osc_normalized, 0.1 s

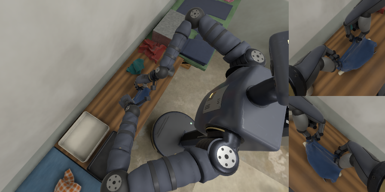R 485 13 81, -5 16 -99, 97 24 -1, 0, tips 16 44 122, 23 56 125, 6 55 124, -10 43 56, -22 42 51. L 484 132 80, -8 -15 -98, -92 39 1, 0, tips 17 -45 122, 24 -57 126, 5 -53 124, -10 -43 56, -22 -42 51. Base. Camera 311 347 876, 14 -35 -92, -85 -52 7

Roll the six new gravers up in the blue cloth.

[-0.035, 0.000, 0.016, 0.002, -0.008, 0.001, 1.00, 0.000, 0.000, 0.000, 0.000, 0.000, 0.000, 0.000, 0.000, 0.000, 0.000, 0.000, 0.000, 0.000, 0.000, 0.000, -0.037, -0.001, 0.017, -0.012, -0.016, 0.001, 1.00, 0.000, 0.000, 0.000, 0.000, 0.000, 0.000, 0.000, 0.000, 0.000, 0.000, 0.000, 0.000, 0.000, 0.000, 0.000, 0.000, 0.000, 0.000]
